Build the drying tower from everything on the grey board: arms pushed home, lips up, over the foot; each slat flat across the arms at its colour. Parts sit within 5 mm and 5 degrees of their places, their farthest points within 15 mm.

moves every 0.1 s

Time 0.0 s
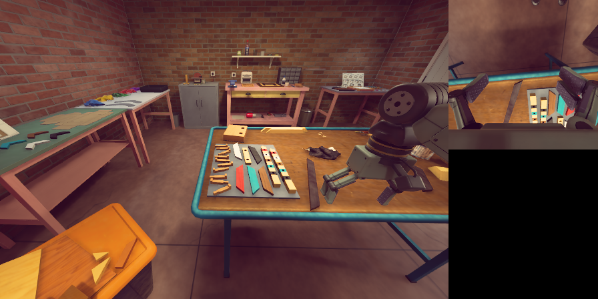C531 R586576317500600500401500512120e587545232 E507531

hold
R500497500
R500490500e500491500
R500482500e500482500
R500478500e500478500
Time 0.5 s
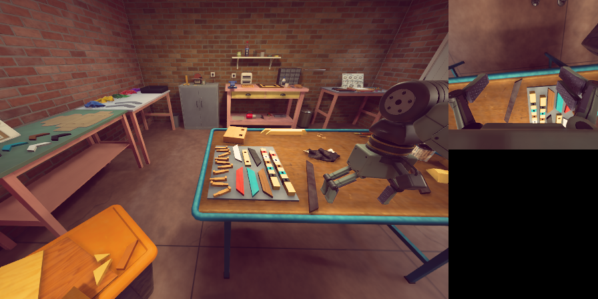C531 R586575317500600500401500512120e587545232 E507531

R500478500e500479500
R500481500e500480500
R500487500e501485499
Re501494500
hold
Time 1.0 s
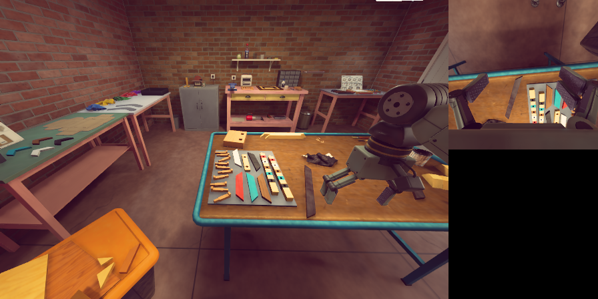C531 R586576317500600500401500512120e587545232 E507531

hold
hold
hold
hold
R501499501501500499500
R504497503502499498500
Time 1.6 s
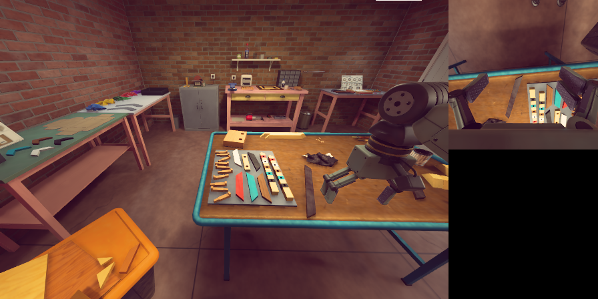C531 R587576317501600501401501512120e587545232 E507531

R507494506503498497500
R510491509504497496500e503505504
R513488511506496495500e504507506
R516485513508496494500e504508506
R520481515509496492500e505509507
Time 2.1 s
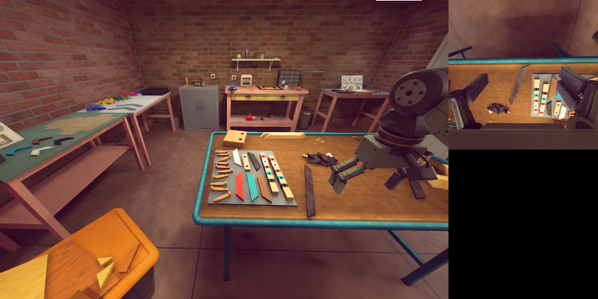C531 R594569323510599512401509506120e589547234 E507531

R523478516510496490500e505510508
R526475516510496489500e505511509
R529472515511496488500e506513510
R532469513512497488500e506514511
R537467511512498488500e506515512
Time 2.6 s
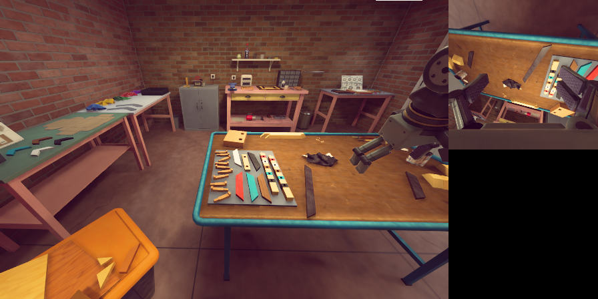C531 R608556330526592531403526503120e592554239 E507531

R540467507511499487500e506517514
R544468503511501487500e506519515
R548470497511503488500e505520514
R551473492510505488500e504519514
R552479487508507489500e504520517
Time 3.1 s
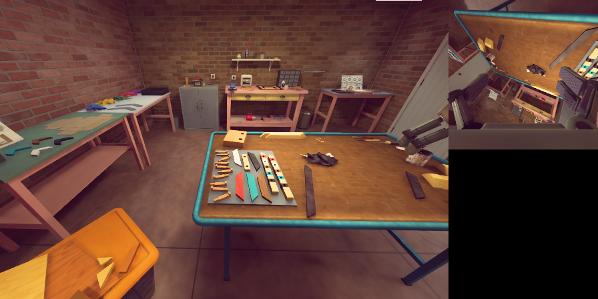C531 R632539331545576547411545512120e594563248 E507531

R552486483506510492500e503520521
R553493479504512494500e501519521
R553500475503514495500e501516522
R549506474502515498500e499515524
R544513474500517500500e498512525
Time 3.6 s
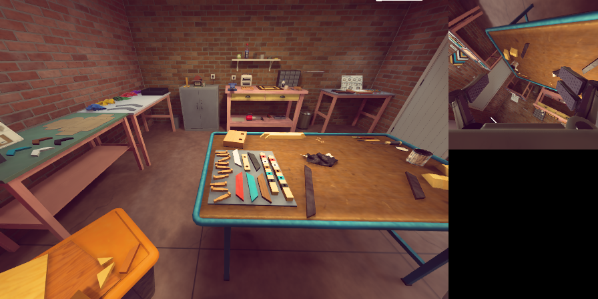C531 R663537318561569539421550536120e595572260 E507531

R538519476498518502500e496510526
R532522478498518504500e494509528
R524525480497518506500e493505529
R518526481496517507500e492502529
R512526482495516508500e491500526
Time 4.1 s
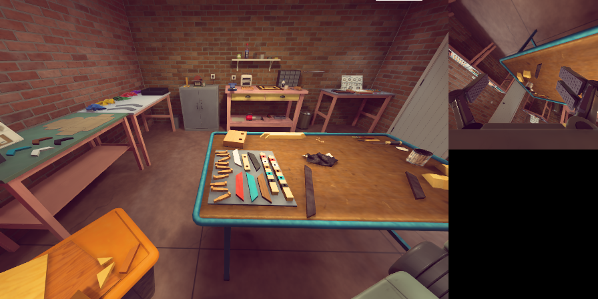C531 R677550306561577515430544557120e591576274 E507531

R507524483496514509500e490496526
R503520484497511509500e489492526
R498516487498508510500e487488524
R495514490499505510500e489485519
R493513494499502509500e490487516
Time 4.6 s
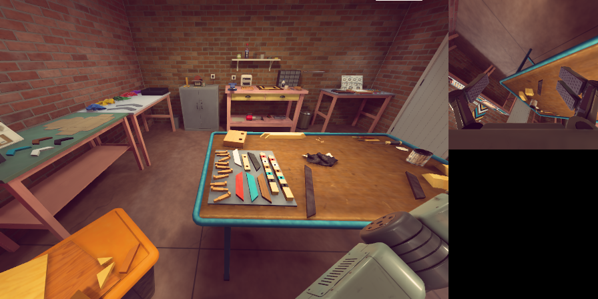C531 R678560299549587504433534565120e586571287 E507531

R491514498500500510500e490486514
R489517502500498511500e490486513
R488519506499497511500e490487512
R486520511498496510500e490488514
R485519514498495510500e488490513
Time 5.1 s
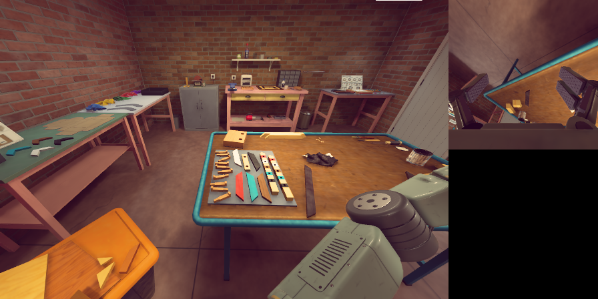C531 R672570301531595505424521562120e580565294 E507531

R484519516497494510500e490490511
R483518517497493510500e491491509
R483516517498492509500e491493508
R483514517498492508500e491492508
R483512518497493507500e492493508
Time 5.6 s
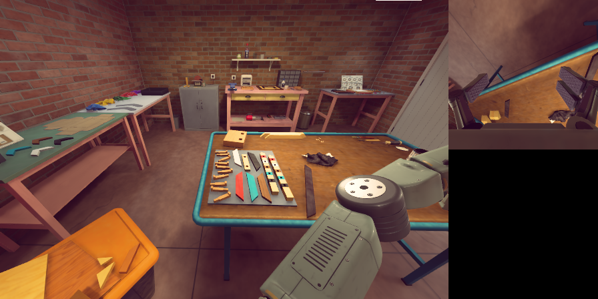C531 R662580311511599504413508548120e575560300 E507531

R485511517497493506500e493494507
R487510514498493506500e494494504
R487508513498494505500e495496505
R489506512499495504500e495497504
R491504510499496503500e496497503
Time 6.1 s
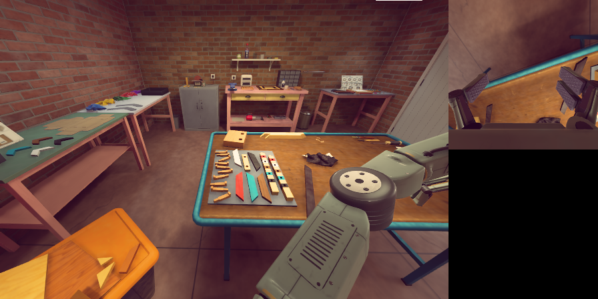C531 R655585319502600501407502538120e571558303 E507531

R493503507499496502500e497498503
R495503505e499499503
R497502503500499501500e500499501
hold
hold
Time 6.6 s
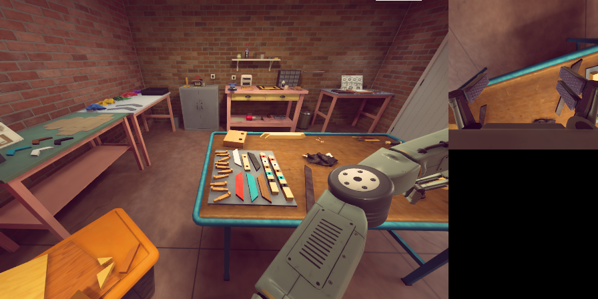C531 R653586321500600500406500535120e570557304 E507531

hold
hold
B504499505
B514497517
B527494534
B539491548
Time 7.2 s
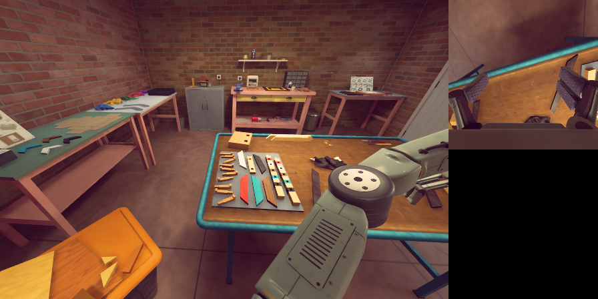C531 R653586321500600501406500535120e570557304 E507531

B547490558
B550490562
B551490563
B547490559
B538492548
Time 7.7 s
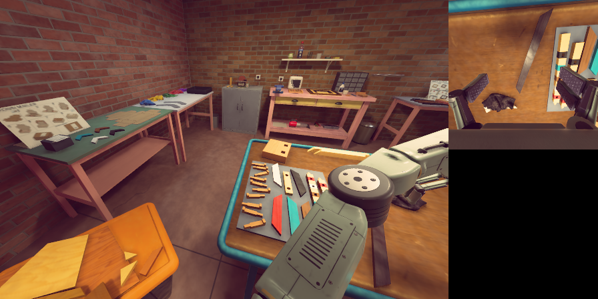C531 R653586321500600500406500535120e570557303 E507531

B526494533
B514497518
hold
hold
hold
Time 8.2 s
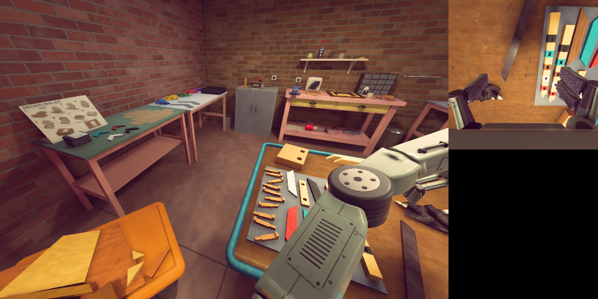C531 R653586321500600500406500535120e570557304 E507531

hold
hold
hold
R499502501500500500460
R492514507500500500460
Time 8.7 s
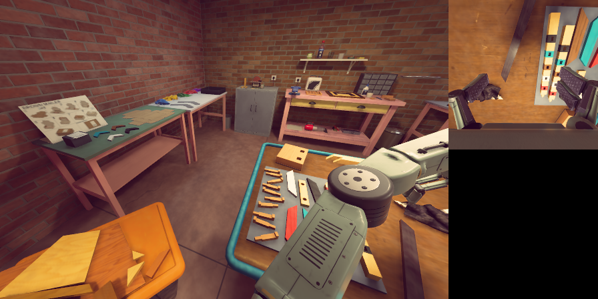C531 R653586321500600500406500535120e570557304 E507531

R484526513500500500460e477514528
R479535518500500500460e469515532
R475541520499500500460e468518532
R475541520499500500460
R474542521500499500460
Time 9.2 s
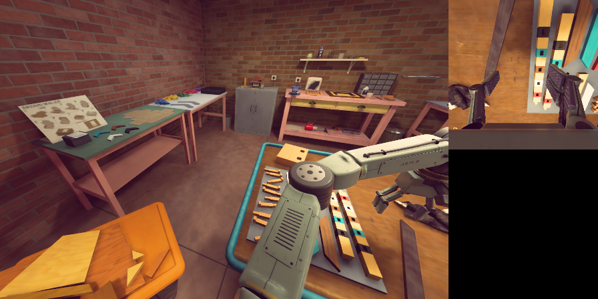C531 R643603329500600500406500535088e554567320 E507531

R475540520500500500460
R475542520499500501466
R483538515e480519511
R491532508500500500500
R496518503
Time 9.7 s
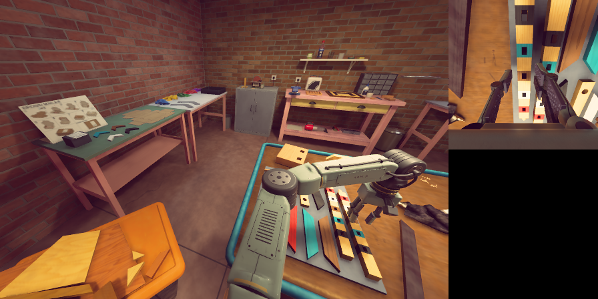C531 R631625338500600500406500534043e542579328 E507531

R499506500
R500500500
hold
R500501500
R500508500
R500516500
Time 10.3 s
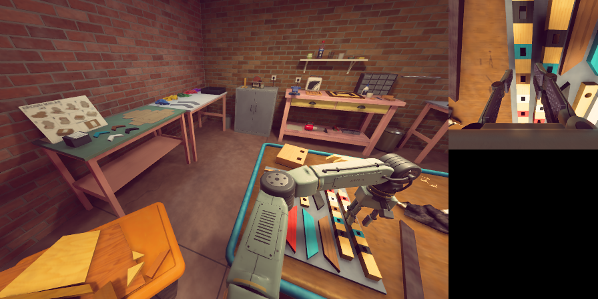C531 R630630339500600500406500534040e541581329 E507531

R500519500
R500517500
R501510500
hold
R500500500
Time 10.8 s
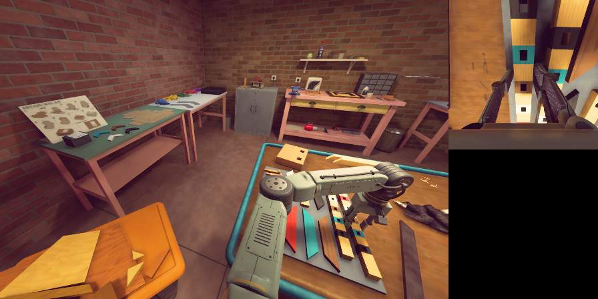C531 R631637339500600500406500534040e541585328 E507531

R499500500500500500460
hold
hold
hold
hold
